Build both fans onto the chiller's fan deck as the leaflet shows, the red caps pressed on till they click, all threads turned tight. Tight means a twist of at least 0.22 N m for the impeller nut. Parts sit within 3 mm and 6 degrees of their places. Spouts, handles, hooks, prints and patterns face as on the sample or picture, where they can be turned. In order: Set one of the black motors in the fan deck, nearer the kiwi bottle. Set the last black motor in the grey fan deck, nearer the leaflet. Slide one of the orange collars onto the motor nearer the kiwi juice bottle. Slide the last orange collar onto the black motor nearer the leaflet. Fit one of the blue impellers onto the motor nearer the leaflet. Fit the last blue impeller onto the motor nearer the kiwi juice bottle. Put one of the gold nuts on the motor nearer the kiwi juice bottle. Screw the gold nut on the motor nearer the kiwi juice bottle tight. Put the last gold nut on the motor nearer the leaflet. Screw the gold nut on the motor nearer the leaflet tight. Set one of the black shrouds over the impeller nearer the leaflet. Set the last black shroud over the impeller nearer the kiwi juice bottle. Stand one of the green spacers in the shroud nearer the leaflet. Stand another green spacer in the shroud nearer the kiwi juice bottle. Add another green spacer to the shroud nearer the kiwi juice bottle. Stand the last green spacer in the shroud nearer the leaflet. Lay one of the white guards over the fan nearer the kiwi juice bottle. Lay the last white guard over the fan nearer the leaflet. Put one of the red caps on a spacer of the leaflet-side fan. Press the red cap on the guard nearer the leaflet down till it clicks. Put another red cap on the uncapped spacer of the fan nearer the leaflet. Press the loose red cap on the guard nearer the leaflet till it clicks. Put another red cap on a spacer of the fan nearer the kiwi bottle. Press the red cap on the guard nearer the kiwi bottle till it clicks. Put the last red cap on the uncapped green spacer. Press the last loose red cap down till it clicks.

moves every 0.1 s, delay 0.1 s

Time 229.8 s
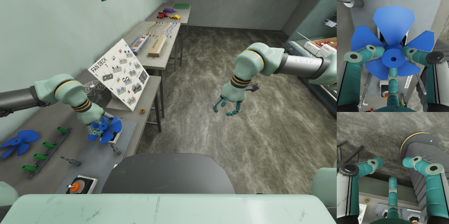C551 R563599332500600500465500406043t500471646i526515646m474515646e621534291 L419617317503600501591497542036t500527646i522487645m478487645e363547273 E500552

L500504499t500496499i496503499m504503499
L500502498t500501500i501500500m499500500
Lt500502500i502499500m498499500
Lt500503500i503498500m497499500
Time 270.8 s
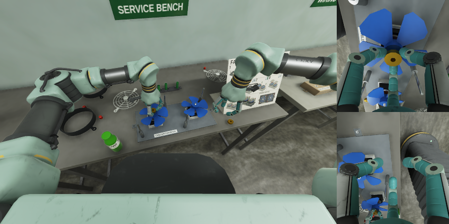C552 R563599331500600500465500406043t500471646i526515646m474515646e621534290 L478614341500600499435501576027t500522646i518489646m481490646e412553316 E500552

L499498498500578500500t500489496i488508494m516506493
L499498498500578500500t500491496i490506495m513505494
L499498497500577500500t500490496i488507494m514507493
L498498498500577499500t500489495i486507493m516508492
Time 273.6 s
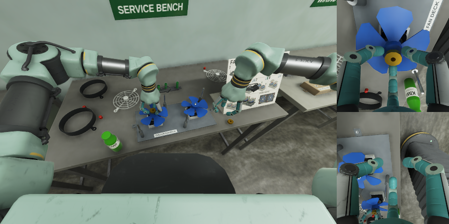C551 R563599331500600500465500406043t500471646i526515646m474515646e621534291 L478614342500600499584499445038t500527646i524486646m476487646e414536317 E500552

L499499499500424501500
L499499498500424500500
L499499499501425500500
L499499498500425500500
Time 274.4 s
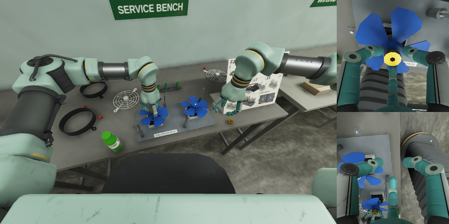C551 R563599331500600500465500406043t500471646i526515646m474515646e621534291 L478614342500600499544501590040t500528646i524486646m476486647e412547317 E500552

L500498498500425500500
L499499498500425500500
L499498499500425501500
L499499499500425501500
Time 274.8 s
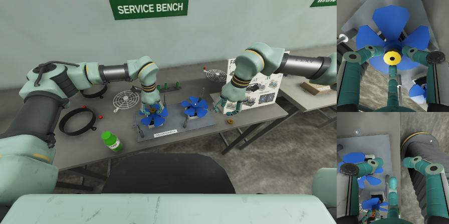C551 R563599331500600500465500406043t500471646i526515646m474515646e621534290 L478614342500600499466501594040t500528646i524486646m476486647e412552317 E500552

L499499499500425501500
L500499499500425500500
L499499499500424500500
L499499499500424500500
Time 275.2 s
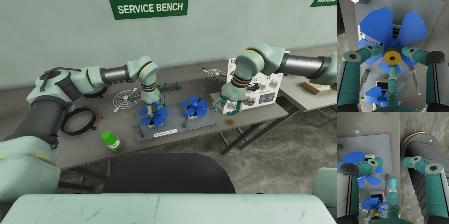C551 R563599331500600500465500406043t500471646i526515646m474515646e621534290 L478614342500600499413500550040t500528646i524486646m476486647e412556316 E500552

L499499498500424501500e505525498
L499499498500425501500
L499499498500428501500t500496500i497502500m503502500
L499499499500441500500m504502500
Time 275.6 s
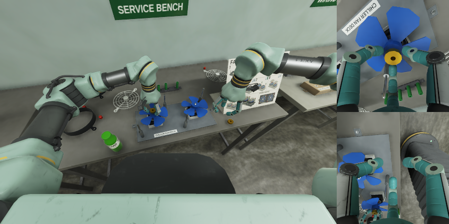C551 R563599331500600500465500406043t500471646i526515646m474515646e621534291 L478613342500600499404500472040t500528646i524486646m476486647e413563316 E500552

L499499499500458500500t500496500i497502500m504502500
L499499499500476500500t500496500i496502500m504502500
Lt500496500m504502500
Lt500499500i499501500m501500500
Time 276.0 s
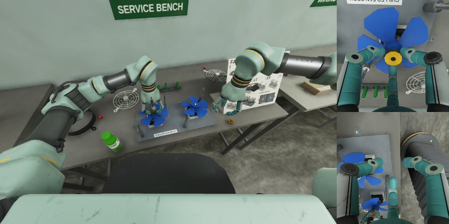C551 R563599331500600500465500406043t500471646i526515646m474515646e621534290 L478613342500600499432499427032t500524646i521488646m480488647e414568315 E500552

Lt500496498i496503498m505503498
Lt500493496i491505495m509506495
Lt500490496i488507494m512508494
L500498499501504500500m511507494
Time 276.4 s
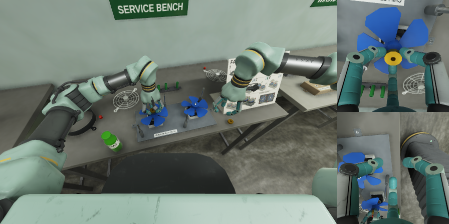C552 R563599331500600500465500406043t500471646i526515646m474515646e621534290 L478614342500600499434499425027t500522646i519489645m482489646e414568315 E500552

L500498499501523500500i489506495
L500498499500546500500
L500498499500564499500m510505495
L500498499500573499500i491506496
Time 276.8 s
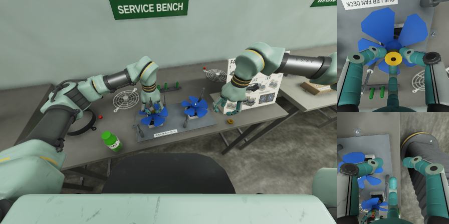C551 R563599331500600500465500406043t500471646i526515646m474515646e621534291 L478614342500600499412499453027t500522646i519489645m482490646e414565316 E500552

L500498499500576499500
L500498498500578499500
L500498498500578499500i489506495m511506495
L500498498500578499500
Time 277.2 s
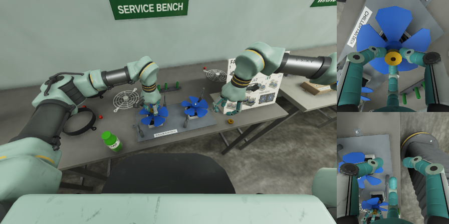C551 R563599331500600500465500406043t500471646i526515646m474515646e621534290 L478614342500600499405500532027t500522646i519489646m482490646e412558316 E500552

L501498498500578499500
L501498498500578500500t500490495i488507494m511507494
L501498497500578499500t500489495i488508494m512507494
L500498497500578499500t500488495i487508493m513508493
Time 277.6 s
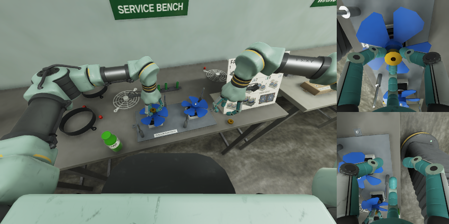C552 R563599331500600500465500406043t500471646i526515646m474515646e621534290 L478614341500600499459501591027t500522646i519489646m482490646e413551317 E500552

L500498497500578499500i486509493m514508493
L499498498501578499500t500487494i485509492m515509492
L499498498501578499500
L499498498500578499500
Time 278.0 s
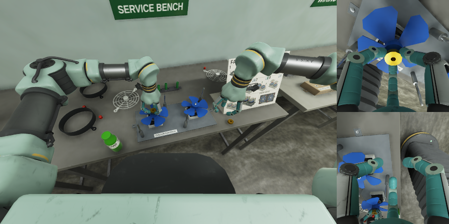C552 R563599331500600500465500406043t500471646i526515646m474515646e621534290 L478614341500600500539500592026t500522646i519489645m483490646e413545317 E500552

L499498498500578500500
L499498498500578500500
L499498498500579500500
L499498498500579499500
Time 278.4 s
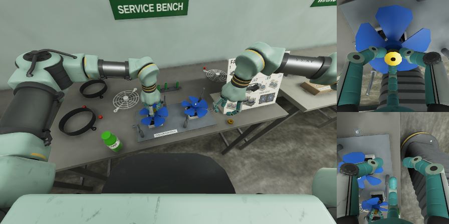C552 R563599331500600500465500406043t500471646i526515646m474515646e621534290 L478614341500600500594500533026t500522646i519489645m483490646e413540317 E500552

L499498498500578499500
L498498499500578499500
L498498499500578500500
L499498499500578500500
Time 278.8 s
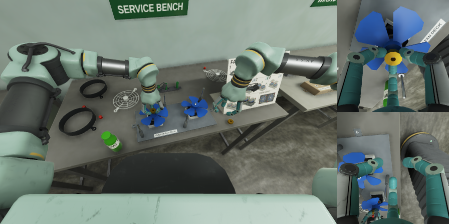C552 R563599331500600500465500406043t500471646i526515646m474515646e621534290 L478614341500600500588500453026t500522646i519489645m483490646e414535317 E500552

L499498499500578500500
L499498499500578499500
L499498499500578499500
L499498499500574499500t500491496i489507494m511507494
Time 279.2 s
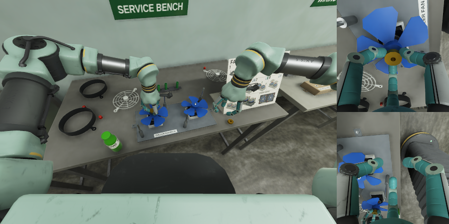C552 R563599331500600500465500406043t500471646i526515646m474515646e621534290 L478614341500600500525500403026t500521645i519489645m483490646e415532317 E500552

L499498499500550500500t500497499i496503499m504502499
L499498499500519500500t500501500i501500500m499500500
L499498499500482500500t500502500i502499500m498499500e499506501
L499498499500455500500t500503500i503499500m498498500
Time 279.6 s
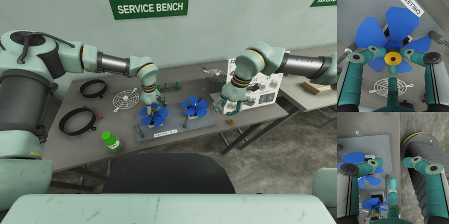C552 R563599331500600500465500406043t500471646i526515646m474515646e621534290 L478614342500600500486500401029t500523646i520488646m481489646e416530317 E500552

L498499499500437500500t500503500i502499500m498499500
L498499498500429501500t500502500
L499499498500426500500
L499499498500425500500t500501500i501499500m498499500
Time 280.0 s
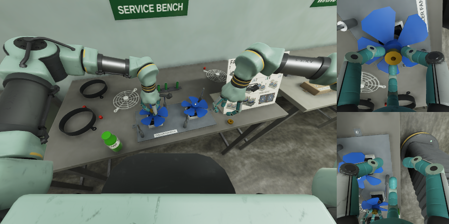C552 R563599331500600500465500406043t500471646i526515646m474515646e621534290 L478614342500600499556500417034t500526646i522487646m479488646e415534317 E500552

L499499499500425500500i502499500m497499500
L499499499500425501500t500502500
L499499499500425500500m498499500
L499498499500425500500
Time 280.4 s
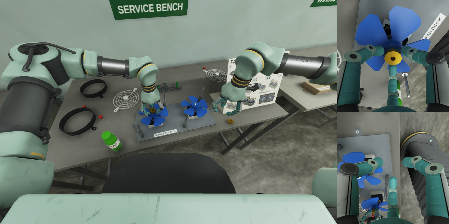C551 R563599331500600500465500406043t500471646i526515646m474515646e621534291 L478614342500600499596500472038t500527646i524487646m476487646e414536317 E500552

L499498498500424500500
L499499498500424501500t500500501i501499501
L499499498500424501500e499519501
L499499499500425501500
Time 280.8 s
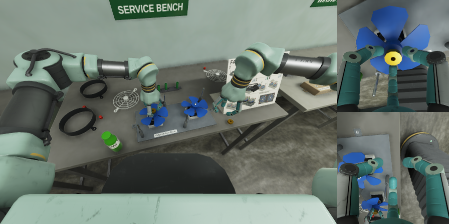C552 R563599331500600500465500406043t500471646i526515646m474515646e621534291 L478614341500600499581501558040t500528647i525486647m476486646e413542317 E500552

L499499499500425500500
L499499499500425500500
L499499498500425500500
L499498498500425501500
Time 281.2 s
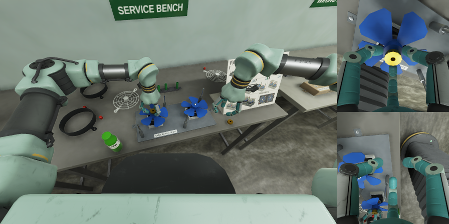C552 R563600331500600500465500406043t500471646i526515646m474515646e621534291 L478614342500600499515501599040t500528647i525485647m476486646e412548317 E500552

L499499498500425501500
L499498499500424501500
L500499499500424500500
L499499499500424500500
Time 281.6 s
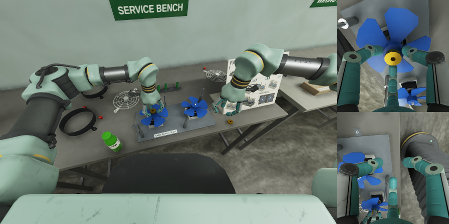C551 R563600331500600500465500406043t500471646i526515646m474515646e621534291 L477614342500600499448501586040t500528647i525485647m476486646e412552317 E500552

L499499499500425500500
L499499498500425501500
L499499499500425501500
L499499499500425501500
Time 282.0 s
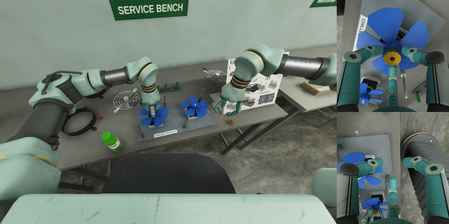C551 R563600331500600500465500406043t500471646i526515646m474515646e621534291 L478614341500600499401500513040t500528647i525485647m476486646e412559316 E500552

L499499499500425501500
L499498499500427500500t500495500i496503500m503502500
L499499498500441500500t500494500i495503500m504502500
L499499498500458500500i495503500
